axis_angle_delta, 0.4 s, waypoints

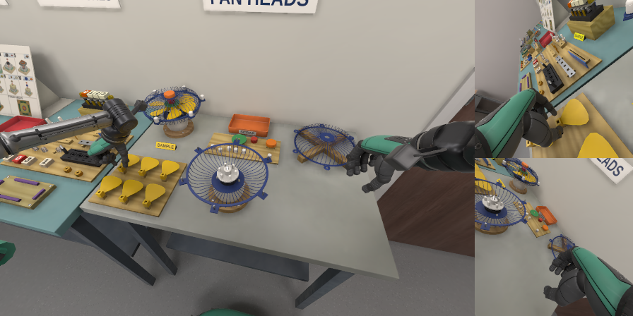R 427 -174 172, 0 0 -100, 90 43 0, 30, tips 15 24 125, 21 69 126, 4 70 126, -12 70 122, -27 72 109. L 444 491 51, -6 0 -100, 1 -100 0, 12, tips 15 -28 124, 15 -66 125, 6 -44 75, -10 -40 66, -21 -39 60. Base. Head 13 42. Camera 109 19 513, 68 17 -72, 22 -97 -1

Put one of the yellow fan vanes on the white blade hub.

right position: 0.0 0.0 -0.1; rotation: -0.03 0.31 -0.95 0.3; gripper: 3.0; thumb: 0.0 0.0 0.0; index: 0.0 0.0 0.0; middle: 0.0 0.1 -0.1; ring: 0.0 0.0 -0.1; little: 0.0 0.0 0.0
left position: 0.0 0.0 -1.2; rotation: 0.61 -0.62 -0.50 0.1; gripper: 1.2; thumb: 0.0 0.1 0.0; index: 0.0 0.1 0.0; middle: 0.0 0.0 0.0; ring: 0.0 0.0 0.0; little: 0.0 0.0 0.0
base: 0.0 -0.1 0.0
